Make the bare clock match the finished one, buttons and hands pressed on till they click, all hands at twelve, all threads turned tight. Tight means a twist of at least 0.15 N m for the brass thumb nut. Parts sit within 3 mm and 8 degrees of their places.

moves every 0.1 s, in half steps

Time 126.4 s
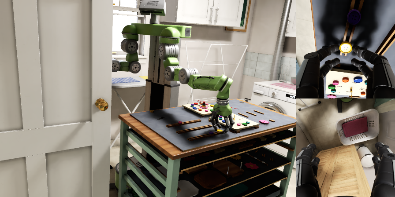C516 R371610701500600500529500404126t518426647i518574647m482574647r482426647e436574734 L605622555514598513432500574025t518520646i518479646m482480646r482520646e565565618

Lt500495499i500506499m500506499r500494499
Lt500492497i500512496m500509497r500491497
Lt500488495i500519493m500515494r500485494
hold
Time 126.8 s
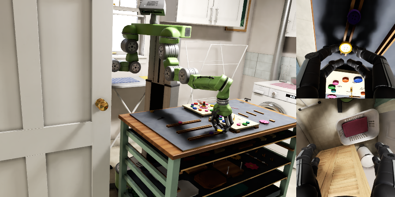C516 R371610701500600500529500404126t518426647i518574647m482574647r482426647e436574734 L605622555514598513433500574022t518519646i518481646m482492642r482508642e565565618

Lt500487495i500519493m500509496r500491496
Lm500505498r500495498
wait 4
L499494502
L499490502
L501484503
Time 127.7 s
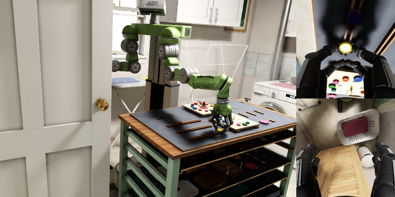C516 R371610701500600500529500404126t518426647i518574647m482574647r482426647e436574734 L605621555514598513433500574022t518519646i518481646m482494642r482506642e565565618

L501480504
L501472504
L502466505
L518460510
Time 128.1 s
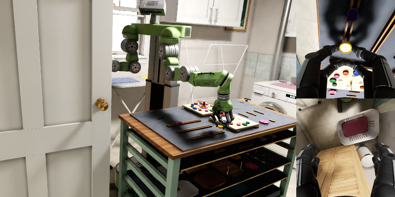C516 R371610701500600500529500404126t518426647i518574647m482574647r482426647e436574734 L605616556514598513433500574022t518519646i518481646m482494642r482506642e565562618

L538460520
L569468533
L592484545
L602492553
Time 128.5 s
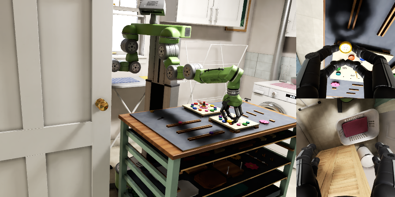C516 R371610701500600500529500404126t518426647i518574647m482574647r482426647e436574734 L620611563514598513432500574022t518519646i518481646m482494642r482506642e571559620

L600494560
L591494572
L581492583
L569492594
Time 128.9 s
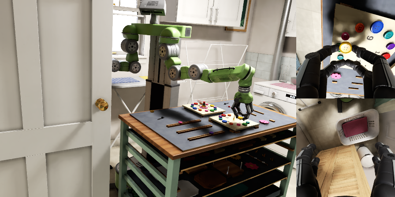C516 R371610701500600500529500404126t518426647i518574647m482574647r482426647e436574734 L639610578514598512433500574022t518519646i518481646m482494642r482506642e580560627

L560496601
L552500605
L547504601
L534518578
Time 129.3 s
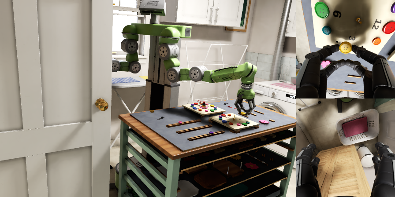C516 R371610701500600500529500404126t518426647i518574647m482574647r482426647e436574734 L650610598514598512433501574022t518519646i518481646m482494642r482506642e584564639

L521528548
L509522522
hold
hold
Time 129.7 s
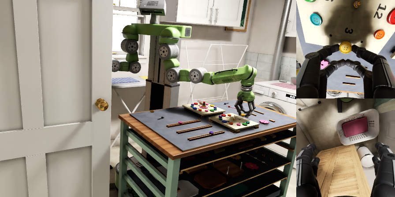C516 R371610701500600500529500404126t518426647i518574647m482574647r482426647e436574734 L651614602514598513433500574022t518519646i518481646m482494642r482506642e584568642

hold
L499502504499500502500
L501508504497500503500
L501510503
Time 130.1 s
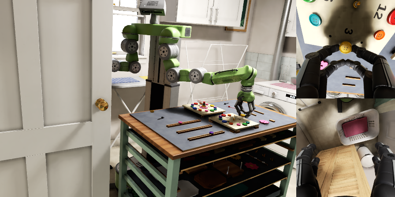C516 R371610701500600500529500404126t518426647i518574647m482574647r482426647e436574734 L651615602513598512432500574022t518519646i518481646m482494642r482506642e584568642

L499506502
L499504502
L499502504
L499504504
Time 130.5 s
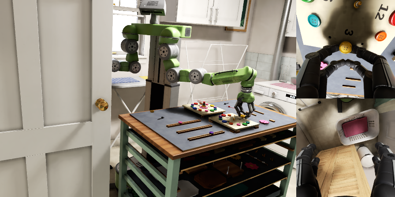C516 R371610701500600500529500404126t518426647i518574647m482574647r482426647e436574734 L651616602513598512433500574022t518519646i518481646m482494642r482506642e584569643

hold
L501502503
hold
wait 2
Lt500494498i500510497m500502499r500498499
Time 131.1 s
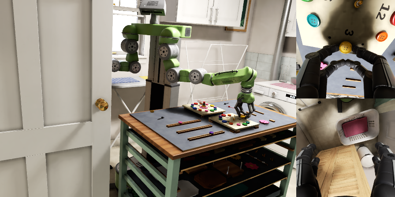C516 R371610701500600500529500404126t518426647i518574647m482574647r482426647e436574734 L652617602513598512433500574022t518519646i518481646m482494642r482506642e584569643

L499496504t500499500i500501500m500501500r500499500
Lt500501500i500499500m500499500r500501500
Lt500501500i500498500m500498500r500502500
L499494502t500502500i500498500m500497500r500503500
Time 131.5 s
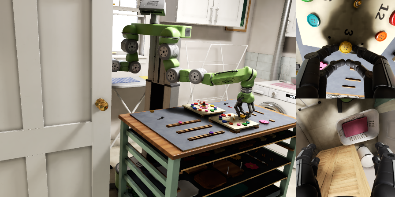C516 R371610701500600500529500404126t518426647i518574647m482574647r482426647e436574734 L651617602513598512433500574026t518521646i518478646m482492642r482508642e584569643

L499488502499500502500t500503500i500498500m500497500r500503500
L503480503497500503500i500498499m500497500r500503500
L504478506496500505500i500499500m500491502r500509502
L504486506497500503500m500489503r500511503
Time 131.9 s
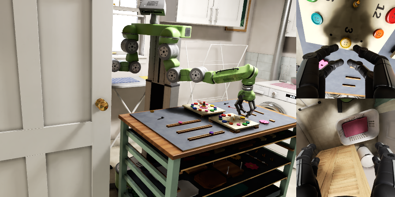C516 R371610701500600500529500404126t518426647i518574647m482574647r482426647e436574734 L652613603511599510432500574031t518523646i518477646m482487643r482514643e585567643

L501494504m500489504r500511504
hold
Lm500496502r500504502
Lm500497501
Lr500502500
Lt500496500i500505500m500505500r500495500
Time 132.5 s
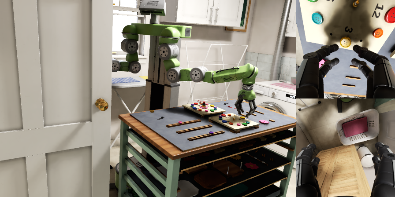C516 R371610701500600500529500404126t518426647i518574647m482574647r482426647e436574734 L652613603511599510432500574031t518523646i518476646m482477647r482523647e585566643

L499500502m500505500r500495500
L499502502t500496500m500505500
Lt500496500i500505500m500505500r500495500
Lt501496500i500505500m500505500r500495500
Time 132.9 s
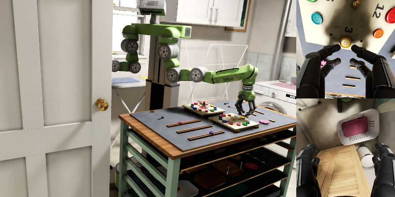C516 R371610701500600500529500404126t518426647i518574647m482574647r482426647e436574734 L652614603511599510433500574021t518519646i518481646m482482647r482518647e585566643

L501500503t501496500m500505500r500495500
Lt500496500i500505500m500505500r500495500
L499502504t500496500i500505500m500505500r500495500
Lt500496500i500505500m500505500r500495500
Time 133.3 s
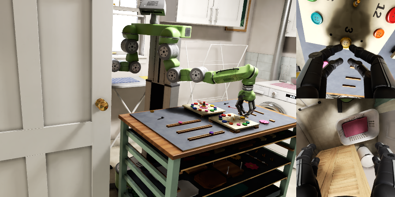C516 R371610701500600500529500404126t518426647i518574647m482574647r482426647e436574734 L652614603511599510432500574011t518514646i518487647m482488647r482512647e585567643

L499500502t500496500i500505500m500505500r500495500
L501508503t500496500i500505500m500505500r500495500
L499526502t500496500i500505500m500505500r500495500
L499536502t500496500i500505500m500504500r500496500
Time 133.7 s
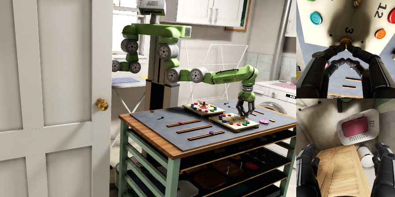C516 R371610701500600500529500404126t518426647i518574647m482574647r482426647e436574734 L652615602511599509433501574001t518510646i518493646m482493647r482507647e585568643

L499546504t500496500
L499552504t500495500
hold
Lt500499500i500502500m500504499r500497499
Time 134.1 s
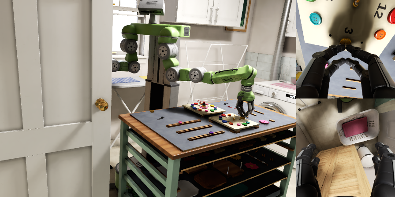C516 R370611702500600499529499404126t518426647i518574647m482574647r482426647e436574734 L652615603512599507433503574000t518508646i518492647m482493648r482507648e586568643

Lt500495498i500509496m500511495r500490495
L502552501506500502500t500491496i500516493m500517492r500483492
Lt500487495i500520491m500521489r500479489
Lt500489496i500517492
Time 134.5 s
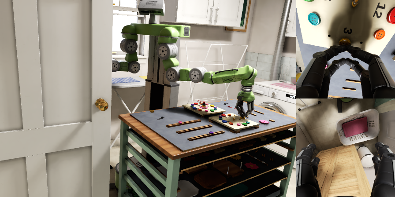C516 R370611702500600499529499404126t518426647i518574647m482574647r482426647e436574734 L652616603510599507433502574000t518507645i518495645m482495647r482505647e586568643

L503532499t500492497i500512494m500516491r500484491
L503502499t500504500i500498499m500500497r500500497
L499466496t500518502i500481502m500482500r500518500
L493430489t500523502i500475502m500476500r500524500
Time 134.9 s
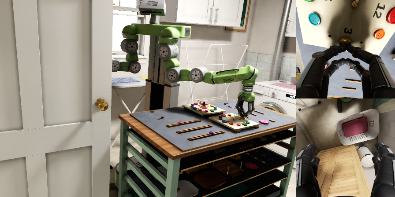C516 R372610701500600500529500404126t518426647i518574647m482574647r482426647e436574734 L652615602509599509433500574003t518511645i518493645m482492646r482508645e586566643

L468422476i500478502
L436452452501500496500
L416486432e459496466
L413508423503500499500e460504463
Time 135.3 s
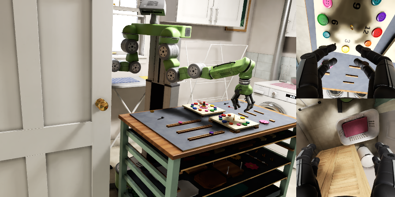C516 R371610702500600500529500404126t518426647i518574647m482574647r482426647e436574734 L641604593512599509433501574042t518530646i518471647m482471647r482529646e580561639

L414518419e460504463
L415518422502500501500e460502463
L414518425503500499500e463508460
L415514428e464506458
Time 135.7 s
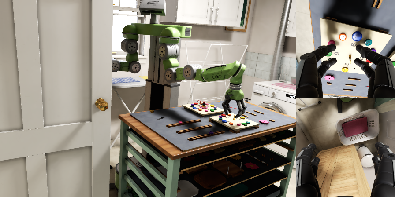C516 R372610701500600500529500404126t518426647i518574647m482574647r482426647e436574734 L623608576512599512433500574043t518530646i518471647m482471647r482530646e572562631

L414512425e465498456
L415512423500500500500e465492454
L415516423501500498500e467498450
L415518423e465500448
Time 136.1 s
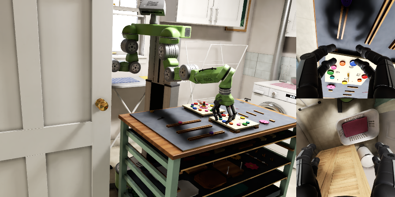C516 R371610701500600500529500404126t518426647i518574647m482574647r482426647e436575734 L605611560514598513433499574043t518530646i518471647m482471647r482530646e565561621

L424518433e468498453
Re498500499 L438516447e475496462
L461514467
L481506487
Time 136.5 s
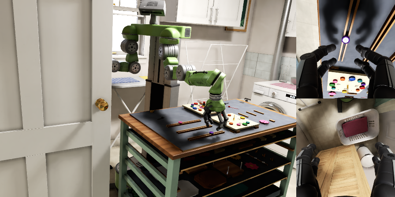C516 R371610701500600500529500404126t518426647i518574647m482574647r482426647e436575734 L592615548514598513433500574043t518530646i518471647m482471647r482530646e559560613

hold
hold
hold
L501516503t500495500i500506500m500506500r500495500
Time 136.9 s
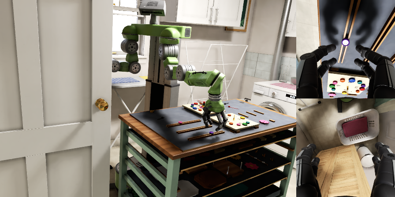C516 R371610701500600500529500404126t518426647i518574647m482574647r482426647e436575734 L592615547514598513433500574043t518530646i518471647m482471647r482530646e559560613

L502534505t500489500i500511500m500511500r500489500
L502534505t500488500i500512500m500512500r500488500
L501520503t500488500i500512500m500512500r500488500
Lt500498499i500504499m500504499r500496499
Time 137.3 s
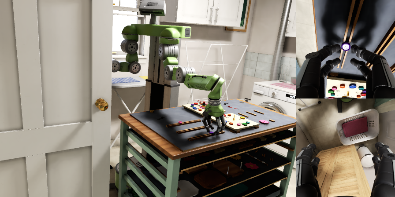C516 R371610701500600500529500404126t518426647i518574647m482574647r482426647e436575734 L592622547514598513433500574020t518518647i518482647m482482647r482519647e559563613

Lt500494498i500510497m500510497r500491497
L501500504t500490495i500516493m500514493r500486494
Lt500487495i500517493m500516493r500484494
L501498504t500487495i500517493m500512495
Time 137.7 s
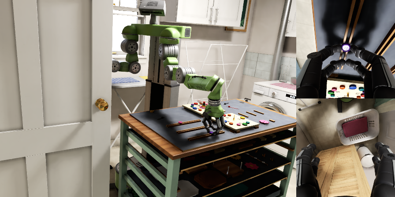C516 R371610701500600500529500404126t518426647i518574647m482574647r482426647e436575734 L592622547514598513433500574016t518516646i518485646m482494642r482507642e559564613

Lm500507498
hold
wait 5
L499494502
L499490502
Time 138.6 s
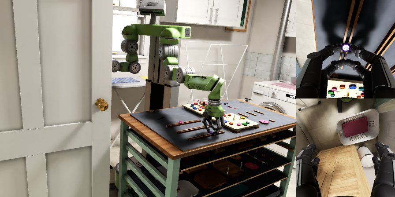C516 R371610701500600500529500404126t518426647i518574647m482574647r482426647e436575734 L592622547514598513433500574015t518516646i518484646m482495643r482507643e559564613

L499484504
L499480504
L499472502
L504466506
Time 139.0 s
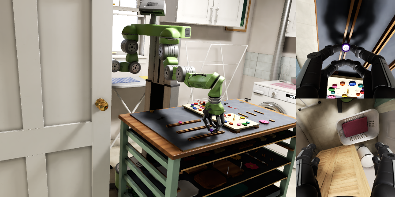C516 R371610701500600500529500404126t518426647i518574647m482574647r482426647e436575734 L592618547514598513433500574015t518516646i518484646m482495643r482507643e559562613

L524470521
L550476539
L577482559e534512531
L594486571e540518537
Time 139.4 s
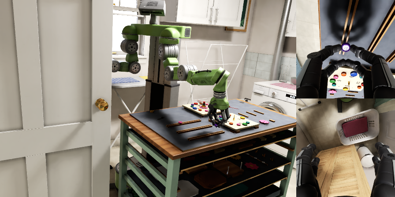C516 R371610701500600500529500404126t518426647i518574647m482574647r482426647e436575734 L601613554514598512433500574015t518516646i518484646m482495643r482507643e563561617

L601490576e544516539
L601490576e543510534
Re498498499 L599488575e544510532
L599490575
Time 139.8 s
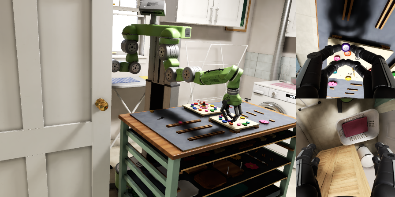C516 R371610701500600500529500404126t518426647i518574647m482574647r482426647e436575734 L622611569513598512433500574015t518516646i518484646m482495643r482507643e573564625

L599490575
L601492576
L601492576
L596498572501500498500
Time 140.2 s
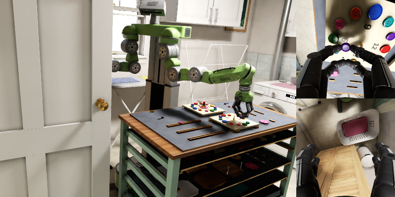C516 R371610701500600500529500404126t518426647i518574647m482574647r482426647e436575734 L643610584513598512433500574015t518516646i518484646m482495643r482507643e583564632

L574512556
L547524536
L521518518
hold
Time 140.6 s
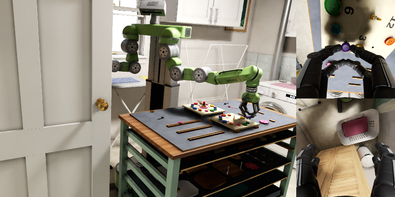C516 R372610701500600500529500404126t518426647i518574647m482574647r482426647e436575734 L654613593514598513433500574015t518516646i518484646m482495643r482507643e589565635

L497500501
hold
hold
L499504502497500501500
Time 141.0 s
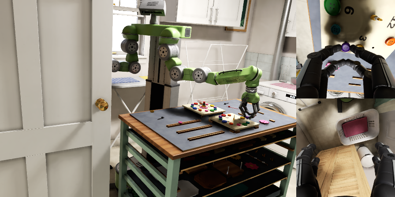C516 R371610701500600500529500404126t518426647i518574647m482574647r482426647e436575734 L654614593514598513433500574015t518516646i518484646m482495643r482507643e589566635

L499508502
L499510502
L499508502
L499506504
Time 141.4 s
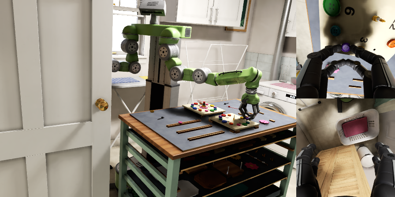C516 R371610701500600500529500404126t518426647i518574647m482574647r482426647e436575734 L654616592513598512433500574015t518516646i518484646m482495643r482507643e589567635

L499504504
hold
L499504502499500502500
hold
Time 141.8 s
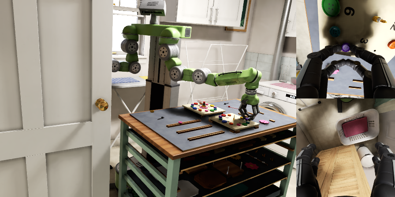C516 R371610701500600500529500404126t518426647i518574647m482574647r482426647e436575734 L654617592513598512433500574015t518516646i518484646m482495643r482507643e589567635

hold
hold
Lt500491497i500513496m500505498r500495498
L501496504t500497499i500504499m500502499r500498499
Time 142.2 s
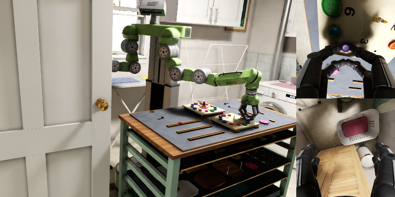C516 R371610701500600500529500404126t518426647i518574647m482574647r482426647e436575734 L654617592513598512433500574015t518516646i518484646m482495643r482507643e589567635

Lt500501500i500499500m500499500r500501500
L499496502t500501500r500501500
L499492502t500502500i500499500m500498500r500502500
L501486503t500502500i500498500m500497500r500502500
